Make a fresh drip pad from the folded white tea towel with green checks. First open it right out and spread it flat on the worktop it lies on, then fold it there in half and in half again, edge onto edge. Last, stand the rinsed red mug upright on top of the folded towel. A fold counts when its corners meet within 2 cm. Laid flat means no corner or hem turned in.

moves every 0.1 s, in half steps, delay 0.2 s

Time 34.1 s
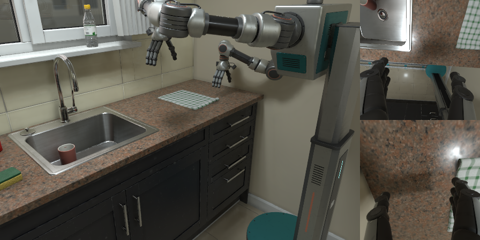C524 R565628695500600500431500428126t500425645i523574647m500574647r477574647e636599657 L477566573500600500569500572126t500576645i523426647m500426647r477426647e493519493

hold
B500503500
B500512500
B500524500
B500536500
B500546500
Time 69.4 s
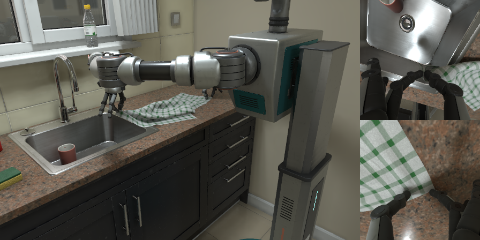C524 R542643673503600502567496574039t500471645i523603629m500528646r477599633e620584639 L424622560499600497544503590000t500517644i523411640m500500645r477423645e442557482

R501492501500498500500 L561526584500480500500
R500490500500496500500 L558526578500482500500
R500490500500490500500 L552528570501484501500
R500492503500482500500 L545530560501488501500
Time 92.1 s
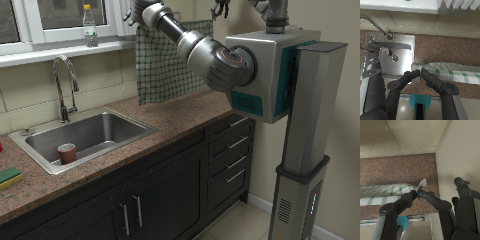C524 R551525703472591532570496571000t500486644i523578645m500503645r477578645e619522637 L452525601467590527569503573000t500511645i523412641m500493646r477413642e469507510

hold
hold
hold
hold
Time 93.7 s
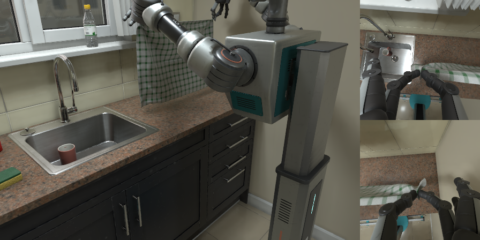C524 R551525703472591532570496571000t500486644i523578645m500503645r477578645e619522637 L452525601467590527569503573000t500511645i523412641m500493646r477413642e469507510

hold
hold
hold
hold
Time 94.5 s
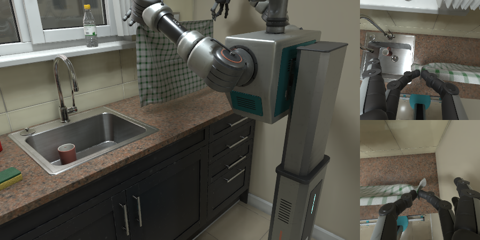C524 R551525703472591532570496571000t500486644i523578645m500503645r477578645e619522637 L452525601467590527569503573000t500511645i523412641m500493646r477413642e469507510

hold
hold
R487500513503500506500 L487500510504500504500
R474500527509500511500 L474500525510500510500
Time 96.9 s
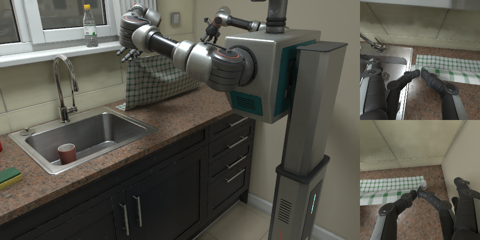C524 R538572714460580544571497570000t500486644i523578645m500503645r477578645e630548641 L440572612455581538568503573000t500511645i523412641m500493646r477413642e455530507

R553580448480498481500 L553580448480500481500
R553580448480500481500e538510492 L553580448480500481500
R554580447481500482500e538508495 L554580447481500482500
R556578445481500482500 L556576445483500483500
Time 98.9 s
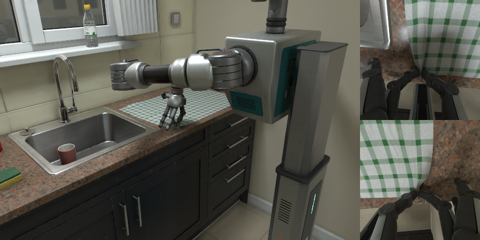C524 R590640664502600502570497572000t500486644i523578645m500503645r477578645e665560630 L491640562497600498569504572000t500511644i523412641m500493646r477413642e447566496

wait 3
R493506496 L503506508
R484512493 L506512514
R480512492 L507512518
R479508490 L509508520
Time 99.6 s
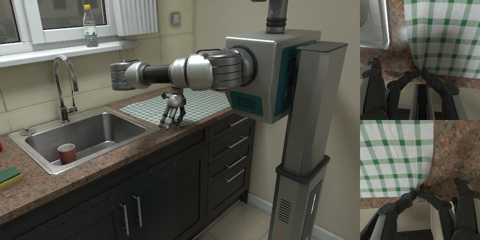C524 R589641664502600502569497572000t500486644i523578645m500503645r477578645e663560631 L492641563497600498569503572000t500511644i523412641m500493646r477413642e448567498

R477506489 L509506520
R480506489 L507506518
R487508493 L503506511
R496508499 L501506504
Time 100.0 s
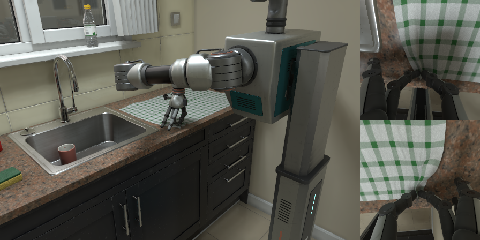C524 R584643662502600502570497572000t500486644i523578645m500503645r477578645e660562633 L494643568498600497569504572000t500511644i523412641m500493646r477413642e450568502

L500506500
hold
hold
hold
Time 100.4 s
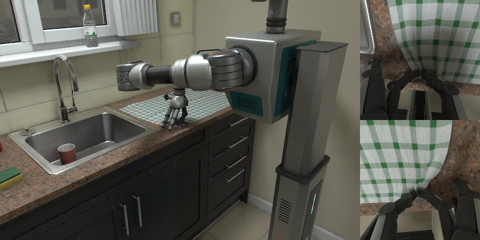C524 R583644661502600502570497572000t500486644i523578645m500503645r477578645e660562633 L494644568498600498569503572000t500511644i523412641m500493646r477413642e450568502

R507502504t500509496m500487493 L497502494r500497498
R513502507t500504498i500506497m500494497r500506497 L494502489t500496497i500496497m500509495r500496497
R514502508t500496500i500514492m500509500r500517491 L491502486t500506500i500492494m500494499r500489492
R514502508t500490500i500518490m500520501r500520488 L491502486t500514500i500486489m500484500
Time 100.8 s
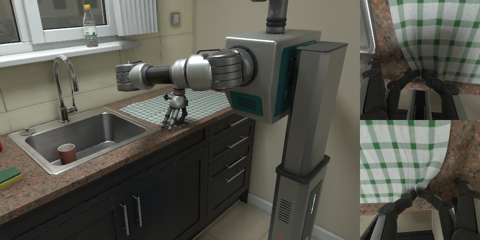C524 R584644662502600502570497572000t500486644i523579645m500503645r477579644e661562632 L493644567498600498569503572000t500511644i523412641m500493646r477413641e450568501

R514502511t500488501i500516489m500521502r500516490 L491502486t500515501i500486489m500482501r500485488
R514502511t500488501i500513490r500510492 L493502487t500515501m500487501
R514502508t500491501m500506501r500506495 L493502487t500512501i500496496r500493494
R514504508t500493501m500502500 L493502487t500509501i500498498
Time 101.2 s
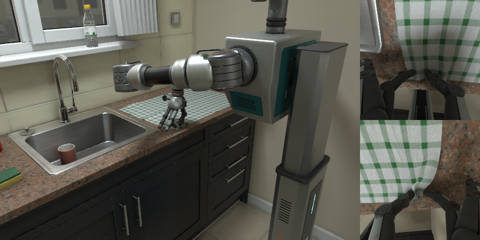C524 R587644664502600502570497572028t500476644i523598633m500522647r477600632e662561632 L492644564498600498569503572027t500523644i523399631m500478647r477401632e448568498

R514504508 L493502487
R516504510 L493504487
R516504510t500500501 L493504487
R514502508t500502500 L493502487t500499500
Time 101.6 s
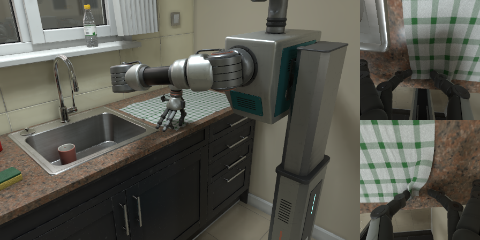C524 R590643665502600502570497572037t500470645i523602629m500524647r477603629e664561631 L490643562498600498569503572037t500531645i523398629m500476647r477397629e447568495

R509492506t500503500 L494492492t500498500
R503478503t500499500m500505500 L497476497t500503500m500494500e496478499
R500450503t500497500m500506500 L500448500t500503500
R500430500 L500432500t500502500
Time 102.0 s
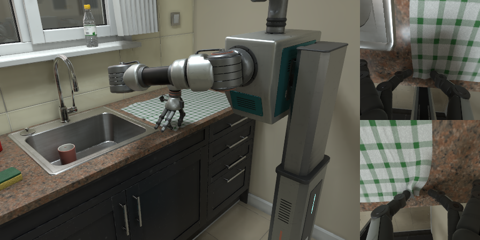C524 R592641667502600502570497572037t500471645i523602629m500525647r477603629e666560630 L489641560498600498569503572038t500531645i523397629m500475647r477397629e445566493

R501450499 L500452500
L500482500t500499500m500499500
R499500501
hold
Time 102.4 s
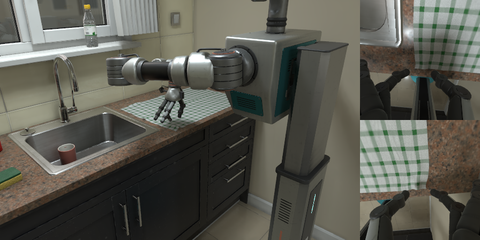C524 R592631666502600503570497572044t500468645i523602629m500530647r477603629e667558629 L489631560497600498569503572045t500533645i523397629m500470647r477397629e445560493

L500502500
hold
hold
L501500499
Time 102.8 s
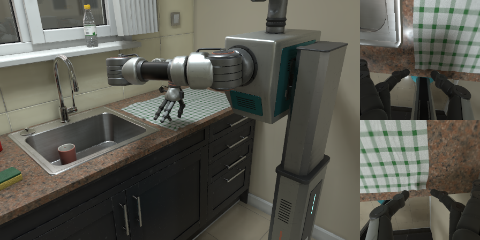C524 R592631667502600502570497572045t500468645i523602629m500530647r477603629e667558629 L489631560497600498569504572044t500532645i523397629m500470647r477397629e445560493

hold
hold
hold
R489500512500484500500 L487502510500486500500
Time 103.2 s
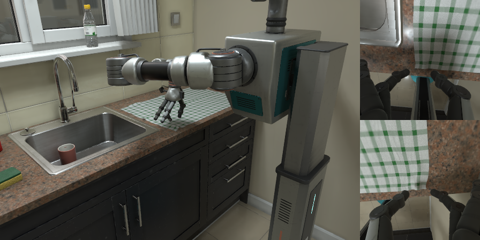C524 R592632667502600502570497572045t500468645i523602629m500530647r477603629e667558629 L489631560497600498569504572044t500532645i523397629m500470647r477397629e445560493

R476502524500470500500 L475504523500470500500
R471506530500464500500 L469504529500464500500
R472506532500464500500 L469504529500464500500
R474504530500464500500 L471504527500464500500
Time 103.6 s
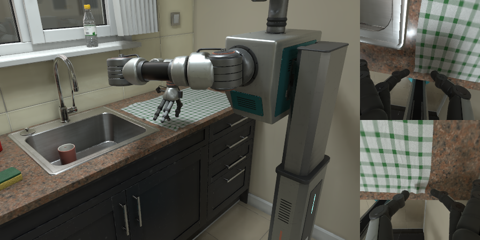C524 R588632671502600502555497583045t500468645i523602629m500530647r477603629e663559632 L485632564498600497555504583044t500532645i523397629m500470647r477397629e445561494

R475502529501464501500 L472504526500464500500
R474502527501466501500e471498513 L472504526500466500500
R472504529500466500500 L469504526501466501500
R472504532501464499500 L468504527501464501500
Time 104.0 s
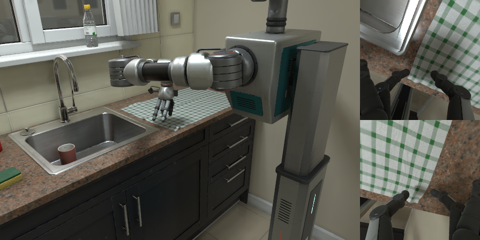C524 R582633677501600503531497595045t500468645i523602629m500530647r477603629e656560635 L478633569499600496531504595044t500532645i523397629m500470647r477397629e446562496

R474504530503464500500 L469504529500464500500
R474504527501466501500 L471502527500466500500
R475504529500466500500 L472502526501466501500
R474504530500464500500 L472504526501464501500
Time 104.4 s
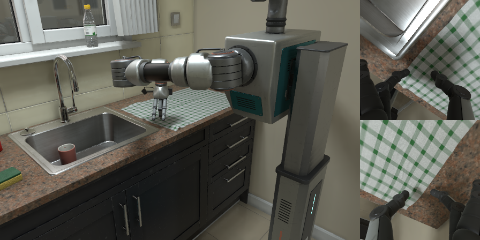C524 R576634684500600503504497600045t500468645i523602629m500530647r477603629e648561637 L471634575500600496504504600044t500532645i523397629m500470647r477397629e448563499

R472502529500464500500 L471506527500464500500
R472502529501466501500 L471504527500466500500
R474504530501466501500 L471504527501466501500
R475504529500464500500 L471504527501466501500
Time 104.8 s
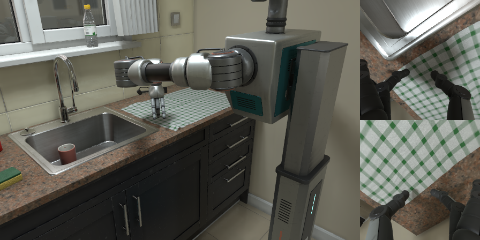C524 R570634690499600503477497597045t500468645i523602629m500530647r477603629e640562639 L465635581501600496477504597044t500532645i523397629m500470647r477397629e450564503

R472504529501464499500e459500505 L469504526501464501500
R472504529503466500500e456496508 L471504527500464500500
R474502530501466501500 L471504527500466500500
R474502530500464500500 L471502527501466501500
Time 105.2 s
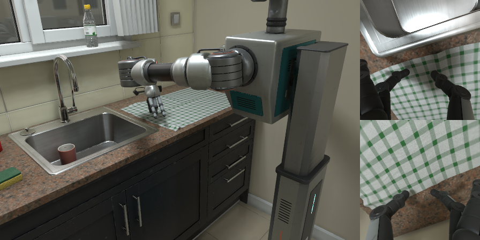C524 R564635696498600503452497588045t500468645i523602629m500530647r477603629e630562641 L458635587502600496452504587044t500532645i523397629m500470647r477397629e453565507

R474504527500466500500 L472502526501466501500
R478504523500472500500 L476504522501472501500
R486502517503478500500 L482504516500480503500
R492500509 L492502509500488500500
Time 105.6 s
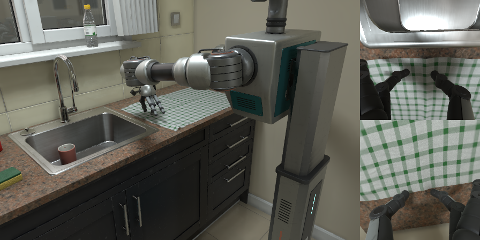C524 R558636702497600502432497573045t500468645i523602629m500530647r477603629e620564641 L452636593503600497432504573044t500532645i523397629m500470647r477397629e457566512

R500500503500498500500 L499498501500496500500
R500500500
hold
hold
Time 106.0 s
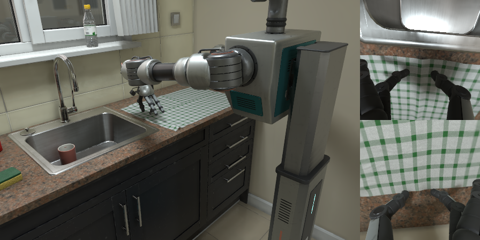C524 R557636704497600502428497569045t500468645i523602629m500530647r477603629e618564641 L451636594503600497428504569044t500532645i523397629m500470647r477397629e458566514

R500500500
L499500501
hold
hold
R503518497 L497520500
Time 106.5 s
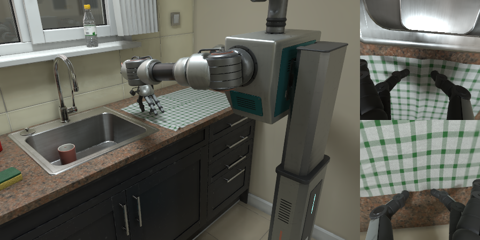C524 R557636704497600502428497569045t500468645i523602629m500530647r477603629e618564641 L451636594503600497428504570044t500532645i523397629m500470647r477397629e458566514

R506536494 L494538500
R504538496 L496538501
R501528499 L499526501
R500518500 L500518500
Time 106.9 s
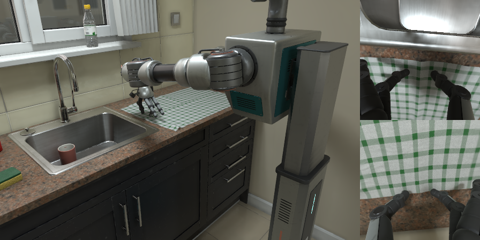C524 R558641703497600502428497569045t500468645i523602629m500530647r477603629e618566641 L450641594503600497428504570044t500532645i523397629m500470647r477397629e460569515

R501512499 L501512499
R500512500 L501512499
Rt500499500
hold
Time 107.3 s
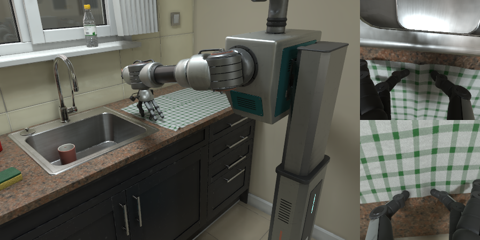C524 R558643702498600502428497569043t500469645i523602629m500530647r477603629e617568641 L451644594502600498428503570045t500533645i523397629m500470647r477397629e460570515

hold
R499510501501500501500t500502501m500497500 Lt500498501m500503500
Rt500504501m500495500 Lt500496500m500505500
Rm500495500
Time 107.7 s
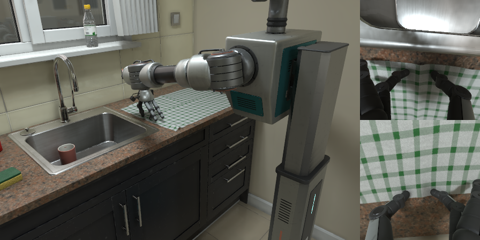C524 R558644702498600502428497569043t500469644i523602629m500530647r477603629e617568641 L450644594502600499428502570045t500532644i523397629m500470647r477397629e460570514

Rt500505500m500495500 Lt500495500m500505500
Rt500505500m500495500 Lm500505500
Rt500505500m500495500 Lm500505500
Rt500505500m500495500 Lt500496500m500505500
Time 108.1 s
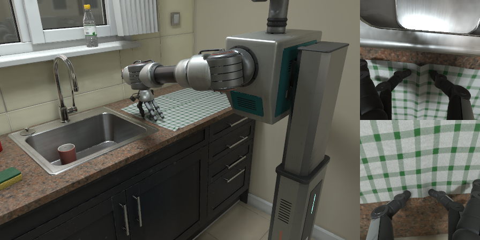C524 R558644702498600502428497569033t500472645i523602629m500524647r477603629e617568641 L450644594502600499428502570036t500529644i523397629m500476647r477397629e460570514

Rm500495500 Lm500505500
Rt500504500m500495500 Lt500496501m500505500
Rt500504501m500495500 Lm500505500
Rm500495500 Lt500496501m500505500
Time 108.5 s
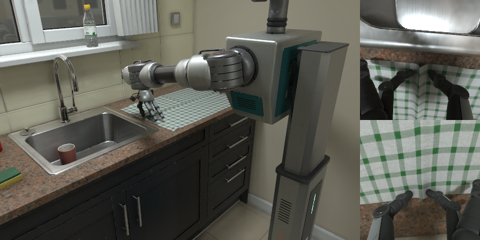C524 R558644702498600502428497569025t500476645i523602629m500519647r477603629e617568641 L450644594502600498428502570029t500527644i523397629m500481647r477397629e460570515

Rt500504501m500494500 Lt500496500m500505500
Rt500505500m500494500 Lt500495500m500505500
Rt500505500m500494500 Lt500495500m500505500
Rt500505500m500494500 Lm500505500
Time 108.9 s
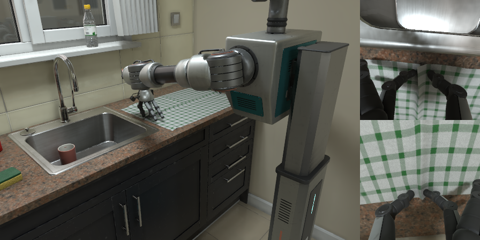C524 R558643702498600502428497569013t500480645i523602629m500512647r477603629e618568641 L450644594502600498428502570019t500523645i523397629m500487647r477397629e460570515

Rt500504500m500494500 Lt500496501m500505500
Rt500504501m500494500 Lt500496501m500505500
Rt500504501m500494500 Lm500505500
Rt500501500m500497499 Lt500495500m500506500
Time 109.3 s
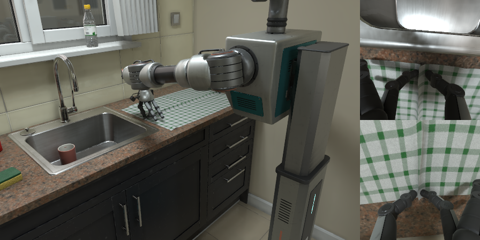C524 R558644702497600503428496569004t500485644i523602629m500507647r477603629e618568641 L450644594502600498428503570011t500519645i523397629m500491647r477397629e460570515

Rt500505498i500498501m500490496r500499501 Lt500501500m500506500
Rt500510496i500494505m500483492r500496504 Lt500499500m500503499
Rt500512495i500494505m500480490r500492506 Lt500494498i500502502m500508496r500502501
Ri500494505r500493506 Lt500490497i500506505m500513493r500505504
